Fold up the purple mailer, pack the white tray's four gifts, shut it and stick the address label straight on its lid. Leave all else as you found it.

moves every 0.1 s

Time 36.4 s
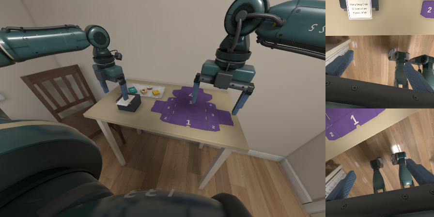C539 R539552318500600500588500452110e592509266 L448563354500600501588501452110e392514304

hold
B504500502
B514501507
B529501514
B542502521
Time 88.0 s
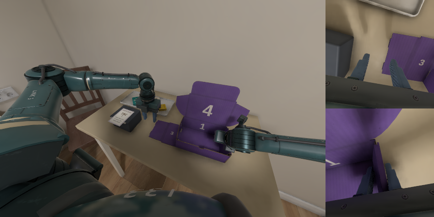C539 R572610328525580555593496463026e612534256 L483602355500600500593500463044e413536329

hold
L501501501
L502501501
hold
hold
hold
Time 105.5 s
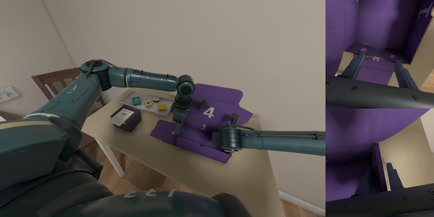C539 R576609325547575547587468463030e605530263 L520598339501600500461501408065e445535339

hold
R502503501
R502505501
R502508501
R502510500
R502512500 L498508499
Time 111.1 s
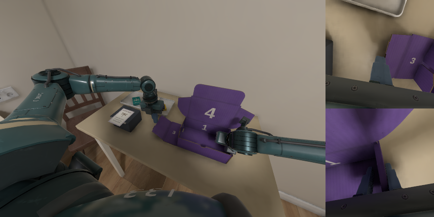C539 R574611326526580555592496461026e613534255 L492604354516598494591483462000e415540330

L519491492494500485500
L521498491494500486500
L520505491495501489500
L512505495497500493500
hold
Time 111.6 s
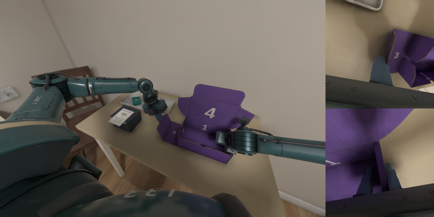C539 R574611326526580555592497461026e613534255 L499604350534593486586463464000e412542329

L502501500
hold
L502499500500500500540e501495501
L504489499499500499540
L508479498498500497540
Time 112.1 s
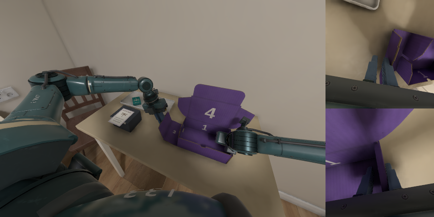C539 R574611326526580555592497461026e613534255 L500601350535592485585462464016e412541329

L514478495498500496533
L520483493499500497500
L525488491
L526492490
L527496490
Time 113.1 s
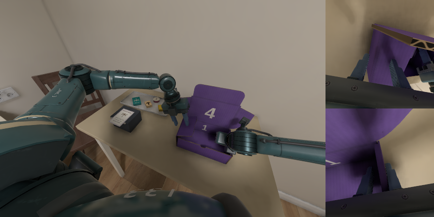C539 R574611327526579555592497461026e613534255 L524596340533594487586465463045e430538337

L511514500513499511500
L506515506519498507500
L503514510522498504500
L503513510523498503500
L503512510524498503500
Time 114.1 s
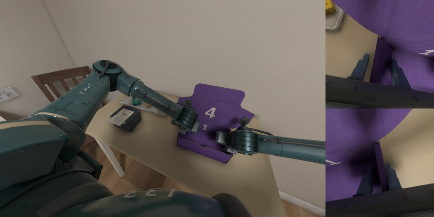C539 R574611327526580555592497461026e612534255 L528606347513580559591514461045e454535340

L497507505512500514500
L497505503507500513500
L497504502503500508500e514496498
L497504502501500504500e506498499
Le501499500
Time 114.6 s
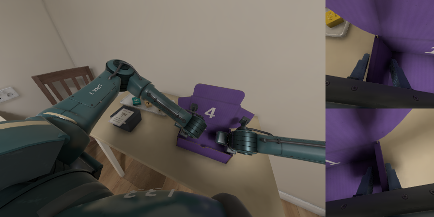C539 R574611327526580555592497461026e612534255 L528606347503574567588530463045e464535339

hold
hold
L496504502499499502492
L495504503
L494503504
L494502504500499501492
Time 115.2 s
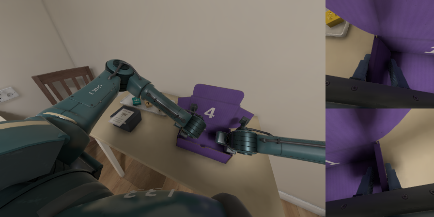C539 R574611327526580555592497461026e612534255 L527607347503575566588530462040e464535339

L494501505
L495501504500500502492
L495501504
L497502503500499502492
hold
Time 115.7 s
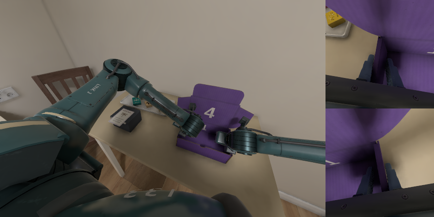C539 R574611327526580555592496461026e612534255 L526606348503575566588530462024e462534339

L499503502500499501492
L499504502499500500500
L500507501499500498500
L500510501498499497500
L500513501497499496492
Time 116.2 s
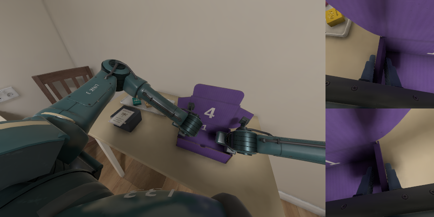C539 R574611327526579555592496461026e613534255 L526607348506575566589526462020e460535339

L500515501497500497500
L499517501498500498500
L499516501
L499514501499499502492
hold
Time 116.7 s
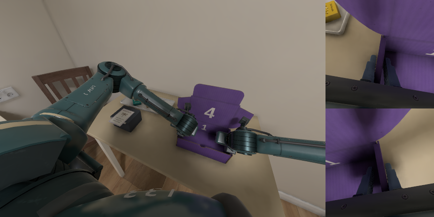C539 R574611327526579555592496461026e613534255 L526608349512576564590519461017e457537340

hold
L496513502501499509510
L494514502503499514500
L495512503503499512500
L498510503502500506500
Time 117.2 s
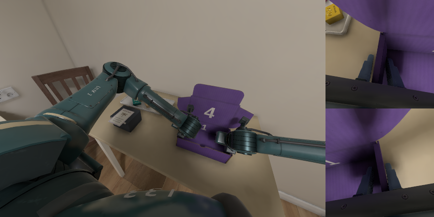C539 R574611327526580555592496461026e612534255 L525609349503575566588529462028e461537339

L498510503502499503500
hold
L500506502499499497500
L502502501497499491500
L503500501496499489500
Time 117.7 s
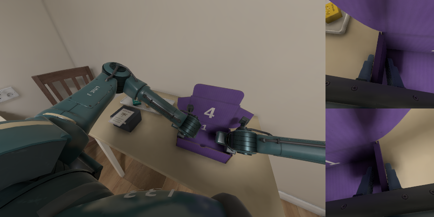C539 R574611327526580555592496461026e612534255 L526610348506577564589525461027e459537339

L503499501497499489500e484500501
L503499500497500489500
L503499499496500490500
L502499500
hold
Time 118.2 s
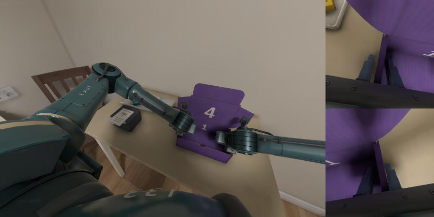C539 R574611326526580555592496461026e613534255 L527608348518579559592508461027e452537340

hold
hold
R504500500502499501520 L501495499498500496519
R505491499503498502500 L501487498496499493500
R503475499504490502500e513485480 L500475497495496495500
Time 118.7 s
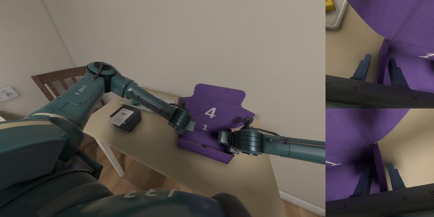C539 R575608326523579556593499463039e614533252 L527605347522579556593501462044e448537339

R497462498504481502500e515475473 L497466496494493499500
R496459496503476501500e515472468 L492463495493492501500
R499463494502475501500e513476466 L484466496493491501500
R507469492502475501500e513479461 L471477500493491501500
R516476490502476501500 L462488503493491501500
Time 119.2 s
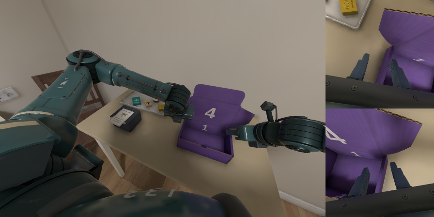C539 R576589323494577564600502506046e622520235 L517589346514586549597497477046e440528338

R521483489502478500500 L462496508493492501500
R522487489502481500500 L467498512494493501500
R523489489501482500500e509507468 L472499516495493501500e474499492
R524490489501482500500e511521469 L478500522495493501500e481499493
R524491488501481500500e510529472 L482500527494493501500e487502496
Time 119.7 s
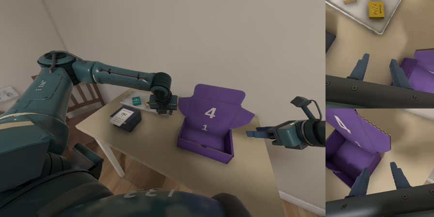C539 R588582317472575560592503540046e627521216 L502588354507591540599497490046e424528334

R523489489502479500500e507526480 L485501533494492501500e494502498
R521487492502477500500 L488502539494492501500e500501500
R516486499502475500500 L492505543494492501500e507502503
R509485508502474501500 L497506545494492501500e515502506
R500484518502474501500 L500508544494491501500
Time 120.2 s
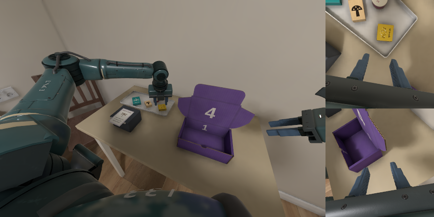C539 R596574316447572545566502575046e628530215 L497589376500596529600498506046e426529334

R492484526502475501500 L503509543494491501500
R489486527502478500500 L504508539494493501500
R490489523502482500500 L504507532496494501500
R494492515501489500500 L502505520498496500500
L501501509
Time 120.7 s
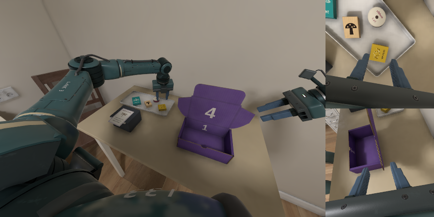C539 R592568327435571527539500592046e623531236 L499593391496598520599500517046e439532338

R500499501500499500500
hold
hold
hold
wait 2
R500500499
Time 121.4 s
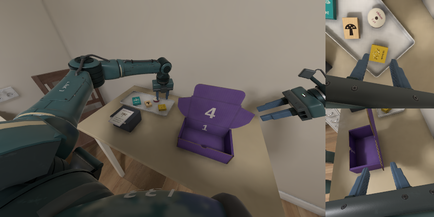C539 R592568327435571527539500592046e623531237 L499593392497598521599500517046e439532338

hold
hold
L499501500500500500521
L499509500
L499518501
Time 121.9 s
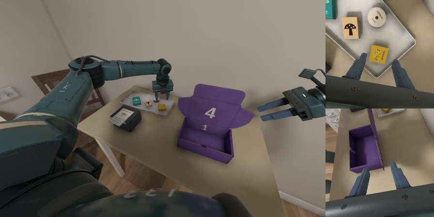C539 R592568327435571527539500592046e623531237 L499595392497598521599500517060e439533338

L499525502
L499527502e503510501
L499527501e504507501
L500524500e504507501
L500519500e503508502
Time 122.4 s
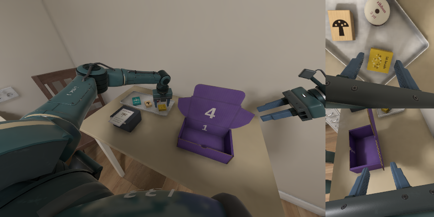C539 R592568327435571527539500592046e623531237 L498609392496598521599500517067e441538339

L500515500
L500508500
hold
L500500500
hold
L500500500500500500497
hold
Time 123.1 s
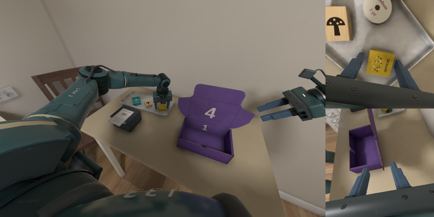C539 R592568327435571527539500592046e623531237 L498612393496598521599500517065e441540339

L500500500500500500497
L500500500500500500497
L500500500500500500497
L500500500500500500497
L500500500500500500497
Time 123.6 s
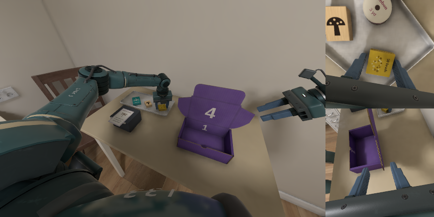C539 R592568327435571527539500592046e623531237 L498611393496598521599500517058e441540339

L500500500500500500497
L500500500500500500497
L500500500500500500497
L500500500500500500497
L500500500500500500497
